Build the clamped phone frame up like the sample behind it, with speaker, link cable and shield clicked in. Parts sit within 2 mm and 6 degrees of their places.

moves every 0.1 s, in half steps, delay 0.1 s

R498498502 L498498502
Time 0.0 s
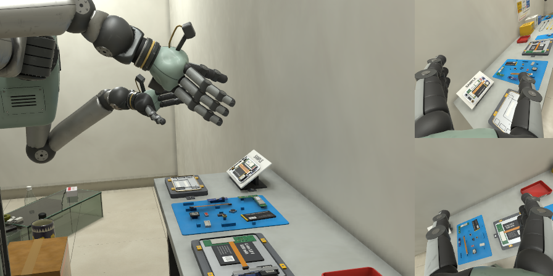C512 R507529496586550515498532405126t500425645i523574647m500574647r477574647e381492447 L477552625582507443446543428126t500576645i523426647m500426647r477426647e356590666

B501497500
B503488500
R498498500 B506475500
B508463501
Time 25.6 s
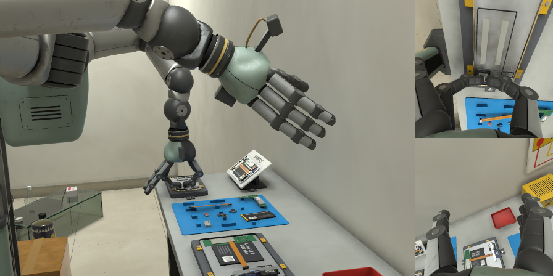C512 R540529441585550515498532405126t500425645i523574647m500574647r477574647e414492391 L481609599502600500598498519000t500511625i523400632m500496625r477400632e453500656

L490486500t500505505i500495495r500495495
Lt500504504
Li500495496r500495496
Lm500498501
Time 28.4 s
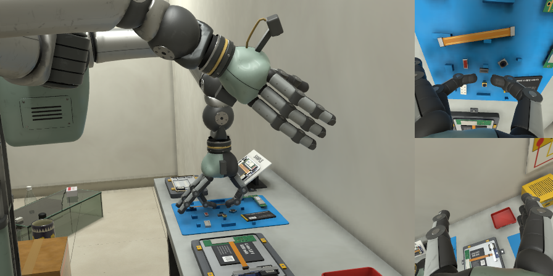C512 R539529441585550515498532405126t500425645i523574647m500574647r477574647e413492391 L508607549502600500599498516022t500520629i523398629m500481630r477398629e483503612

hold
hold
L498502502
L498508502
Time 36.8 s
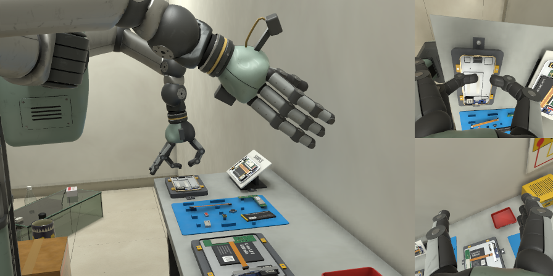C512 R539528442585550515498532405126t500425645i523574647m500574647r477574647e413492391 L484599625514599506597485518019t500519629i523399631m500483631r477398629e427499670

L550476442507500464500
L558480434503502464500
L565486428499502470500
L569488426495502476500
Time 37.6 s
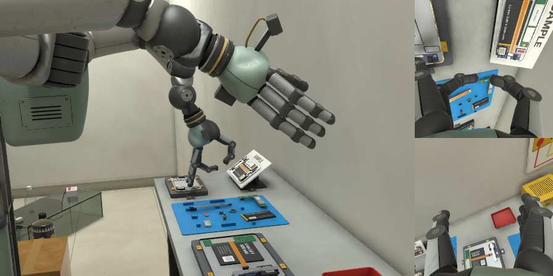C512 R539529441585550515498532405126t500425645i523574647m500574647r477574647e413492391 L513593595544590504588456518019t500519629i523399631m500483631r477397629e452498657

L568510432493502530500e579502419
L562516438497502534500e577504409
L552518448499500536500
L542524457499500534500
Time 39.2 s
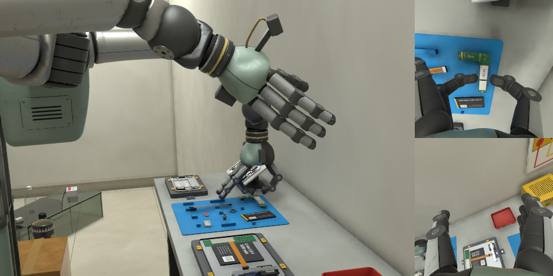C512 R539529441585550515498532405126t500425645i523574647m500574647r477574647e413492391 L534606573501600501598498518019t500519629i523399631m500483631r477397629e481505618

L498510500
L498510500
L498506502
L498504502
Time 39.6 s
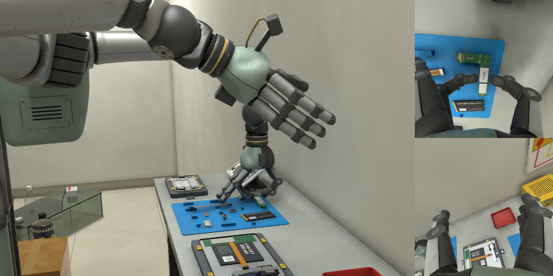C512 R539529441585550515498532405126t500425645i523574647m500574647r477574647e413492391 L534609573502600501598498518019t500519629i523399631m500483631r477397629e482507617

hold
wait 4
L496498502
hold
L496498502
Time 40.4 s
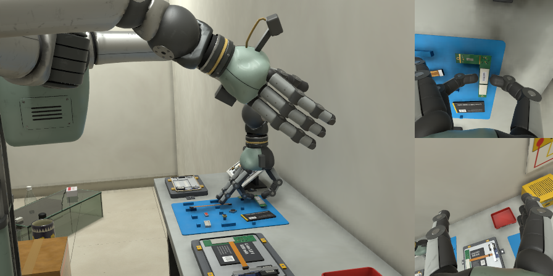C512 R539529441585550515498532405126t500425645i523574647m500574647r477574647e413492391 L534609573502600501598498518019t500519629i523399631m500483631r477397629e482507617

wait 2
Lt500498500i500498498m500502500
Lt500495500m500505500
Lt500495500
Lt500496500m500505500
Lt500496500m500505500
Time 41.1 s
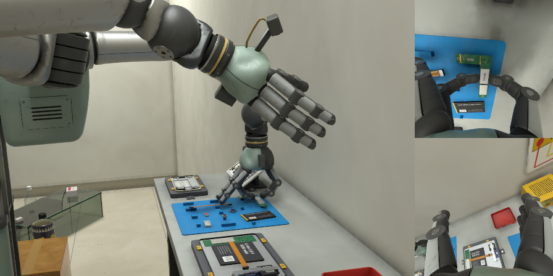C512 R539529441585550515498532405126t500425645i523574647m500574647r477574647e413492391 L534609573502600501598498518012t500516629i523400631m500487631r477397629e482507618

Lt500499500m500502500
Lt500500499i500499499m500503498r500502501
Lt500499498i500502501m500504497r500506505
Lt500497498i500504503m500506497r500506505
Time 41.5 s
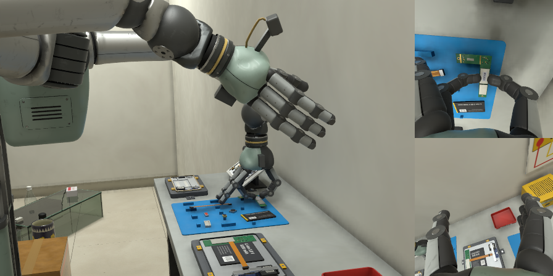C512 R539529441585550515498532405126t500425645i523574647m500574647r477574647e413492391 L533609573502600501598498518009t500515629i523400632m500488631r477399630e482507618

Li500503503m500505498r500505504
Li500501501r500506505
Lr500506505
Li500501501r500507504
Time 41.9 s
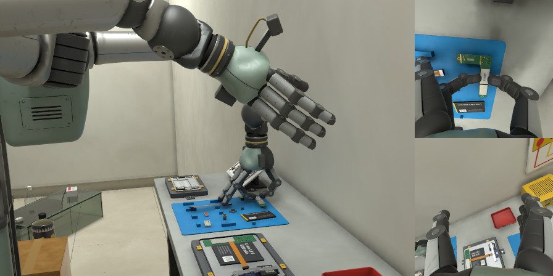C512 R539529441585550515498532405126t500425645i523574647m500574647r477574647e413492391 L533609573502600501598498518009t500515629i523405636m500489631r477405636e482507618

L498498502
L498488502
L494476504r500502502
L475466523
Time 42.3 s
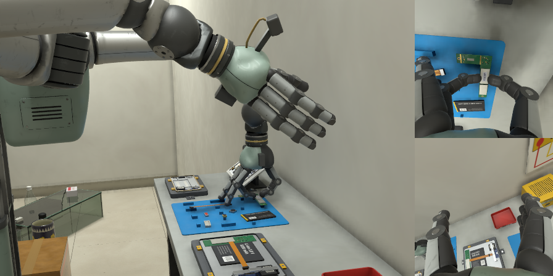C512 R539529441585550515498532405126t500425645i523574647m500574647r477574647e413492391 L533608573502600501598498518009t500515629i523406636m500489631r477412639e481506618

L454462546
L436466564
L425476573
L421484577e443482586
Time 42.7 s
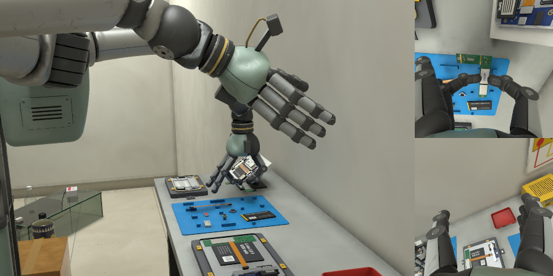C512 R539529441585550515498532405126t500425645i523574647m500574647r477574647e413492391 L523601584502600501598498518009t500515629i523406636m500489631r477413641e476502630

L423490575r500499499e439482578
L423494575
L421498577
L421502579r500501500
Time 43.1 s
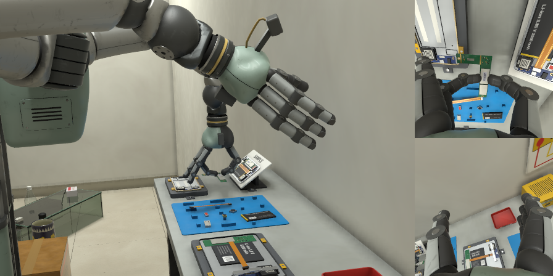C512 R539529441585550515498532405126t500425645i523574647m500574647r477574647e413493391 L508599598502600500598498518009t500515629i523406636m500489631r477413641e462498648

L423508575500498500500
L434516566
L446522554e445508534
L465524533
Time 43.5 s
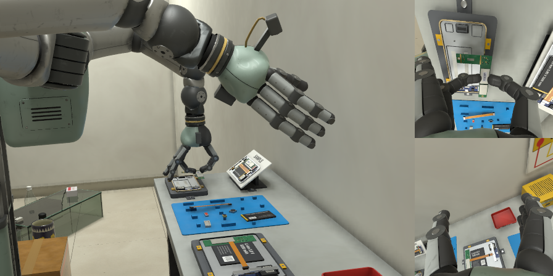C512 R539528442585550515498532405126t500425645i523574647m500574647r477574647e413493391 L491602616502600500598498519009t500515629i523406636m500489631r477414641e444500662

L483522515
L494514506
hold
hold
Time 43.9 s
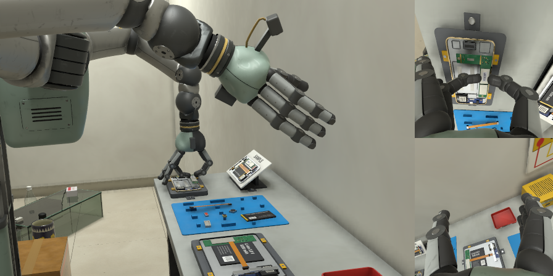C512 R539529441585550515498532405126t500425645i523574647m500574647r477574647e413493391 L488606619502600501598498519009t500515629i523406636m500488631r477414641e440502665

hold
L498500500
L498504498
L498508498
L498508500
L498506502
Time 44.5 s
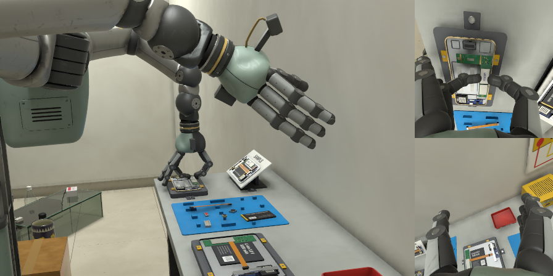C512 R539529441585550515498532405126t500425645i523574647m500574647r477574647e413493391 L488607619502600501598498519009t500515629i523406636m500488631r477414641e440502665

hold
L498498500
hold
hold
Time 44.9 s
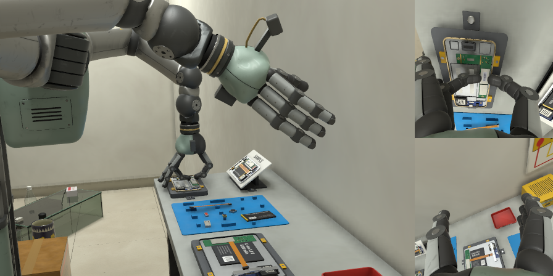C512 R539529441585550515498532405126t500425645i523574647m500574647r477574647e413493391 L488608619502600501598498519009t500515629i523406636m500489631r477414641e440503665

hold
Lt500498499m500504498
L498500500t500499499m500501499
Lt500501500m500499500
hold
Lt500502500m500498500
Lt500503500i500497497m500496500r500493496
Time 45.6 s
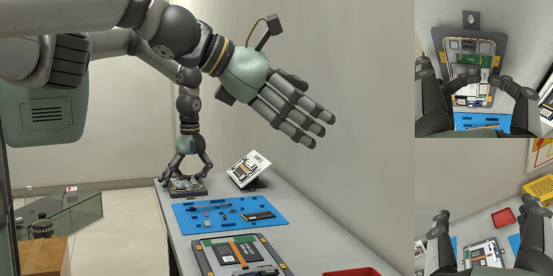C512 R539529441585550515498532405126t500425645i523574647m500574647r477574647e413493391 L488608619502600501598498519010t500515629i523406636m500488631r477414641e440503665

Lt500502500i500494495r500490493
Li500493494r500489493
Li500494495r500491493
Lr500493495
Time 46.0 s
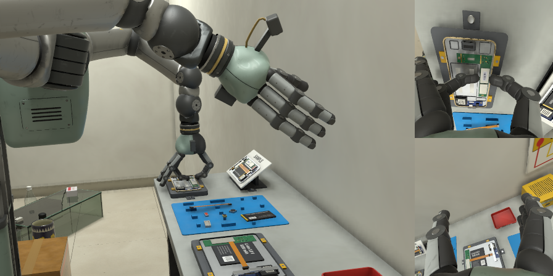C512 R539529441585550515498532405126t500425645i523574647m500574647r477574647e413493391 L488608619502600501598498519015t500518629i523402633m500485631r477407636e440503665

hold
Li500499499r500496496
hold
Lr500497497
Lr500496496
Lt500499500r500496496
hold
L498498500t500501500m500498500
L498488502t500504500m500496500
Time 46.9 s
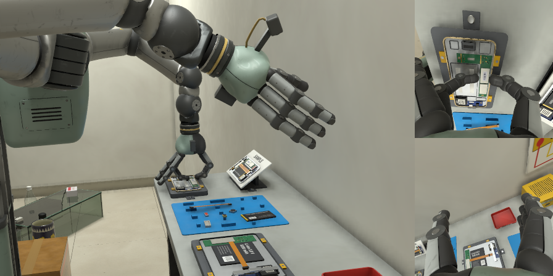C512 R539529441585550515498532405126t500425645i523574647m500574647r477574647e413493391 L488608619502600501598498519016t500518629i523398629m500484631r477400632e440503665

L498476498502504496500
L499464480506514486500
L499458458511526474500
L504462440513540466500
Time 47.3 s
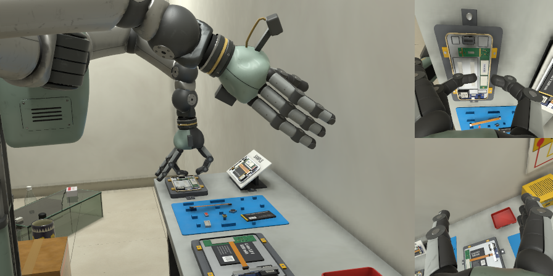C512 R539529442585550515498532405126t500425645i523574647m500574647r477574647e413493391 L488602616509600504599491511023t500521629i523398629m500481631r477401632e440500665

L507472426513548462500
L509480418513554464500e545496474
L509486414511558470500e551500468
L511490406511562478500e557502460
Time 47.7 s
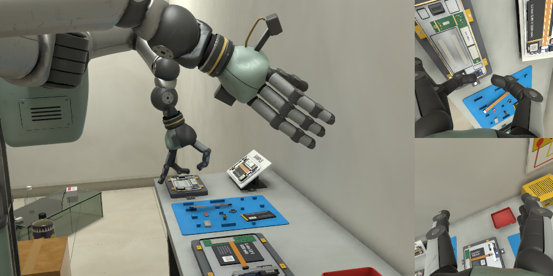C512 R539528441585550515498532405126t500425645i523574647m500574647r477574647e413492391 L491596599536593505590466473023t500521629i523398629m500480631r477401632e446498661

L511494404512564486500
L513496400514564496500
L513502402516564509500
L515504408519560521500
